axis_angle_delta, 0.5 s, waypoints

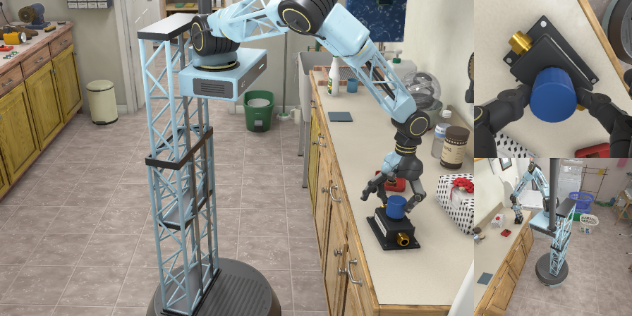R 707 -145 121, 0 1 -100, -93 37 0, 49, tips 0 -37 175, 30 94 176, 0 36 178, -30 95 176. Base. Camera 678 -1508 962, -30 83 -47, 94 33 -2

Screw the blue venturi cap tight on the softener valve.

position: 0.1 0.3 -0.1; rotation: 0.00 0.01 -1.00 53.2; gripper: 3.4; thumb: 0.0 1.7 -0.4; index: 0.0 0.1 0.0; middle: 0.0 -2.8 -0.8; ring: 0.0 0.0 0.0
base: 0.0 0.0 0.0
